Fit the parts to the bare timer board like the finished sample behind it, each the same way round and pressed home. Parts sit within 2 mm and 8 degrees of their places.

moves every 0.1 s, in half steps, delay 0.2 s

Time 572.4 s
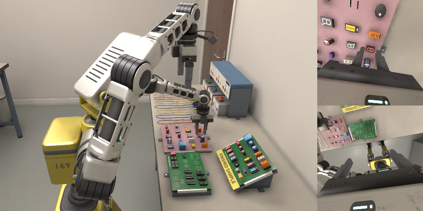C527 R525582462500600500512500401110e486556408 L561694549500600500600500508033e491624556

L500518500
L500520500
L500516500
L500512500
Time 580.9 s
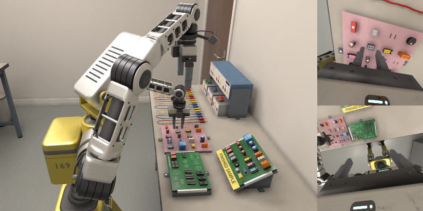C527 R525582462500600500512500401110e486556408 L531691559500600500600500507033e461622569

L500506500
hold
L500502500
hold
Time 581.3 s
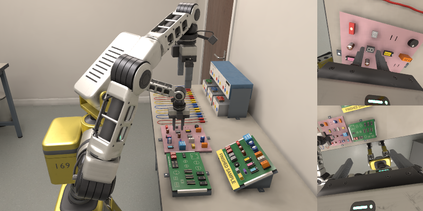C527 R525582462500600500512500401110e486556408 L531693559500600500600500507033e461623569

hold
hold
L501508498
L501518498
L500520500
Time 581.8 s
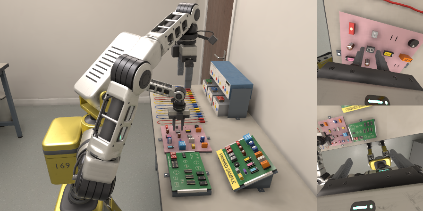C527 R525582462500600500512500401110e486556408 L531694559500600500600500507033e461623569

L499516502
L502510501
L500504500500500500466
L500502500
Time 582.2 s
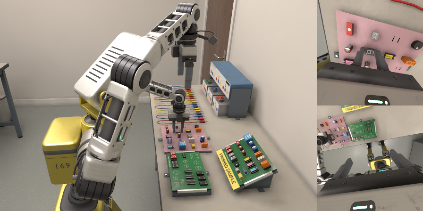C527 R525582462500600500512500401110e486556408 L531697559500600500600500507033e462624568

hold
hold
L500498500
L498484499
L500466494
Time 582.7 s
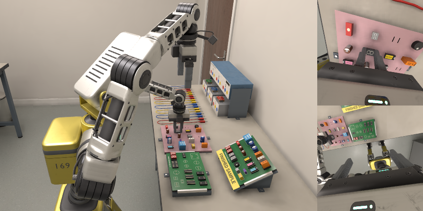C527 R525582462500600500512500401110e486556408 L531698559500600500600500507023e462624568

L498452477
L495448454
L490458420
L487474392e517488496
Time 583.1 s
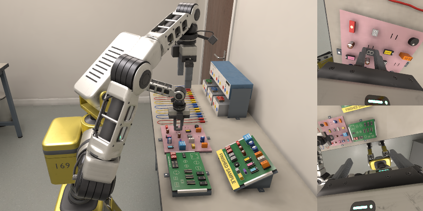C527 R525582462500600500512500401110e486556408 L531692557500600500600500507023e461623569

L485488376e533488492
L483496372e547490488
L483500372
L484502371
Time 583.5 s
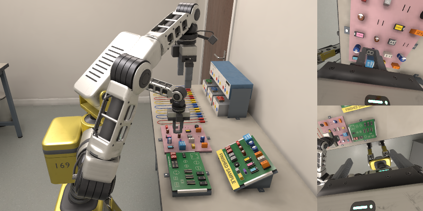C527 R525582462500600500512500401110e486556408 L528685536500600501600500507023e465621568

L484502371
L485502374e585492462
Re500500500 L486506393e577494456
L489512417e562500461
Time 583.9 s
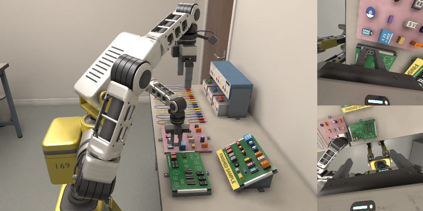C527 R525582462500600500512500401110e486556408 L525685508500600501600500507023e480620563

L495518448e540510471
Re500500500 L498518475e520508486
L499516492e506506500
Re500494497 L500510497498500499500
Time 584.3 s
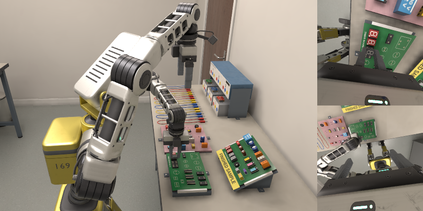C527 R525582461500600500512500401110e486557408 L523688490500600501600500507023e494620554

L500508500
hold
hold
hold
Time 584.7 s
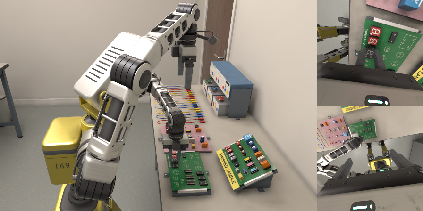C527 R525582462500600500512500401110e486556408 L522690489500600500600500507023e494622554

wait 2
L499502502
hold
L500504500
hold
